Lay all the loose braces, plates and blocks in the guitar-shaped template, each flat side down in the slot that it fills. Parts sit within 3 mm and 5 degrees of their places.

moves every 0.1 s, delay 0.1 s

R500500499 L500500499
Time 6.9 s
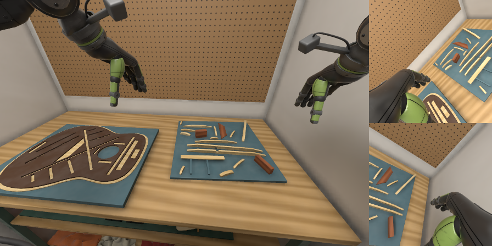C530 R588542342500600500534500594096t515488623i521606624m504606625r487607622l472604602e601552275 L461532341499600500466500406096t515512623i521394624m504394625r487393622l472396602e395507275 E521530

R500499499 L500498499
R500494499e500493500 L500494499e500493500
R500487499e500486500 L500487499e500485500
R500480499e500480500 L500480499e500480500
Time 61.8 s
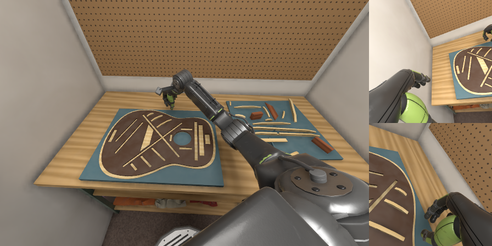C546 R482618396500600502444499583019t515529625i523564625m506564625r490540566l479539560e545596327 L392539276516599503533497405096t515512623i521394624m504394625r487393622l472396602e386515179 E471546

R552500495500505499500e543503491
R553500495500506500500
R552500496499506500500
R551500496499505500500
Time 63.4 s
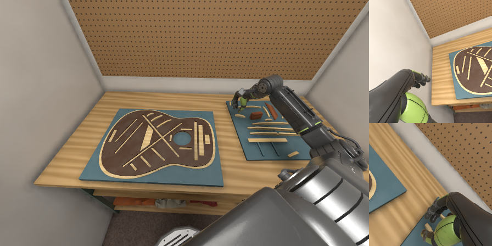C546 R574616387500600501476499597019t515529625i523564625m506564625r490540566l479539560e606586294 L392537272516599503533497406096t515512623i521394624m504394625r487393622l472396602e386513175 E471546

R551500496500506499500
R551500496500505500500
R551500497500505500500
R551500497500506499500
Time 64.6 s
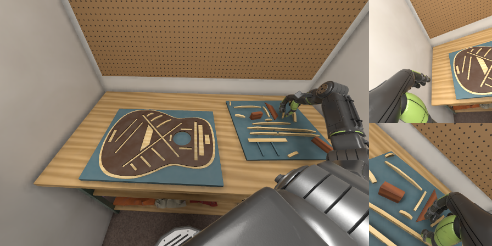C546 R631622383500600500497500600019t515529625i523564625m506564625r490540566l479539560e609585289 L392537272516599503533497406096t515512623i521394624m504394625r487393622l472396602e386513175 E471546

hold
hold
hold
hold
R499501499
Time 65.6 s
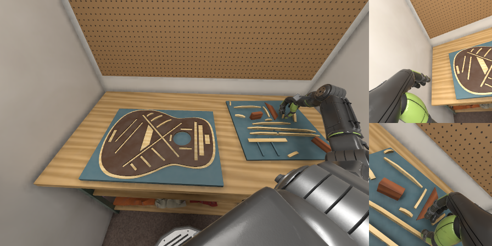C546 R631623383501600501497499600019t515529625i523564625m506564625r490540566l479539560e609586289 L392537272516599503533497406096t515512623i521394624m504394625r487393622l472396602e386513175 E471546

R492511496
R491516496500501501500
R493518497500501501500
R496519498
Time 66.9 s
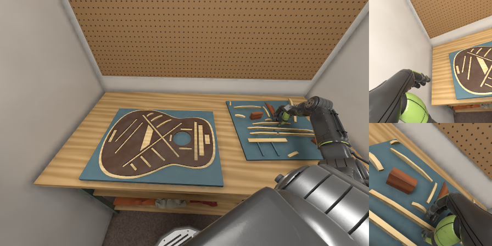C546 R628636381500600500499500600017t515531625i523562625m506563625r490540566l479539560e607592286 L392537272516599503533497406096t515512623i521394624m504394625r487393622l472396602e386513175 E471546

Rt500505500i500495500m500495500
Rt500505500i500495500m500495500
Rt500501500i500494500m500495500
Rt500505498i500498499m500499499
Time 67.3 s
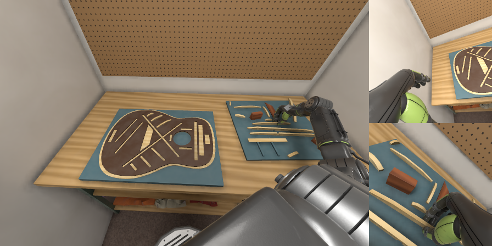C546 R628636381500600500499500600005t515536625i524556626m506556626r490540566l479539560e607592286 L392537272516599503533497406096t515512623i521394624m504394625r487393622l472396602e386513175 E471546

Rt501510496i499498498m500498498r500501498l500500498
R499499499r500500497
R499495499t501510497i499496498m499496498l501500497
R500489499t500508498m499495498r500500497
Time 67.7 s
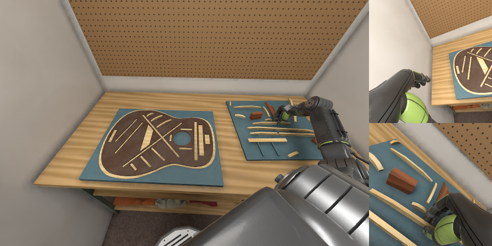C546 R628636381500600500499500600004t515537624i524557625m507557625r490540564l479539558e607592286 L392537272516599503533497406096t515512623i521394624m504394625r487393622l472396602e386513175 E471546

R500482500r500500497l501501498
R499476500i499495499r500500497l500500498
R499472500
R499472500r500501498l500500498
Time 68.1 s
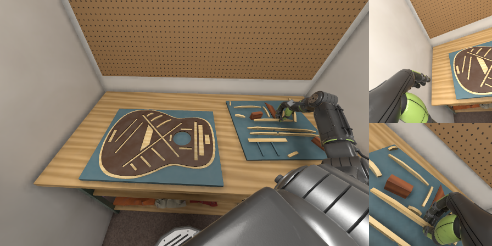C546 R628627381500600500499500600004t515537625i524556625m506556625r490540560l479540555e609589286 L392537272516599503533497406096t515512623i521394624m504394625r487393622l472396602e386513175 E471546

R500476500
R500483499
R499488499m500496499r500501499l500501499
R499493500
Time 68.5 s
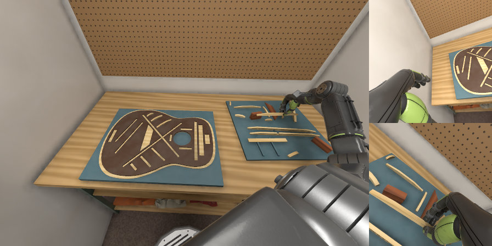C546 R628618381500600501499499600004t515537625i524556626m506556625r490541559l478540553e610586287 L392537272516599503533497406096t515512623i521394624m504394625r487393622l472396602e386513175 E471546

R500498500
hold
hold
hold
R490501498500499500500e502500496
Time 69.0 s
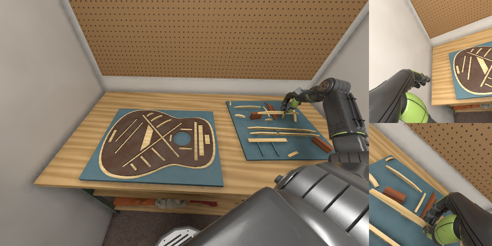C546 R628616381500600500499500600004t515537625i524556626m506556626r490541558l478541553e610585287 L392537272516599503533497406096t515512623i521394624m504394625r487393622l472396602e386513175 E471546

R480501497500497500500
R469500496500495500500
R460500496500493500500
R452501495500492500500
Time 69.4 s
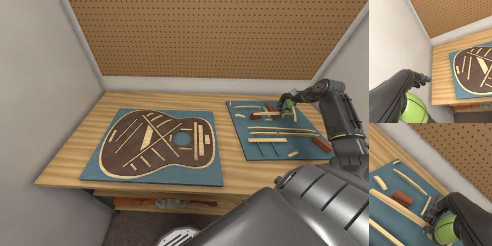C546 R620616381500600500495499600004t515537625i524556626m506556626r490541558l478541553e610587285 L392537272516599503533497406096t515512623i521394624m504394625r487393622l472396602e386513175 E471546

R448502494500491500500
R446501494500490500500
R446501494500490501500
R446501494501491501500
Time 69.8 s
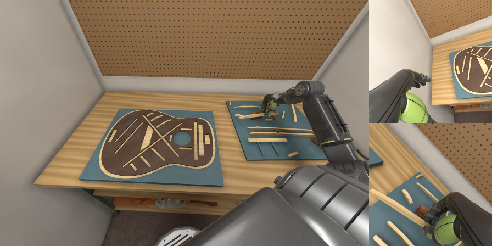C546 R598616378500600501482499598004t515537625i524556626m506556626r490541558l478541553e609591283 L392537272516599503533497406096t515512623i521394624m504394625r487393622l472396602e386513175 E471546

R447501494501491501500
R447501494500491501500
R447501495500490501500
R447501495500490500500
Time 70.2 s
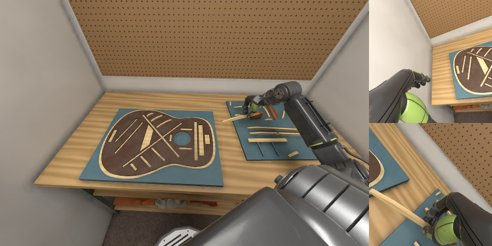C546 R575616376500600502469498595004t515537625i524556626m506556626r490541558l478541553e607592285 L392537272516599503533497406096t515512623i521394624m504394625r487393622l472396602e386513175 E471546

R447501494500491500500
R447501494501491501500
R447501494501491501500
R448501494500491501500
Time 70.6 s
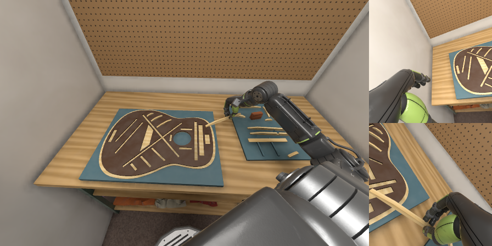C546 R552616374500600502455498590004t515537625i524556626m506556626r490541558l478541553e605591292 L392537272516599503533497406096t515512623i521394624m504394625r487393622l472396602e386513175 E471546

R448501495500491501500
R447501495501491501500t502509498m500496498r500501499
R447501495501491501500
R448501495500491501500
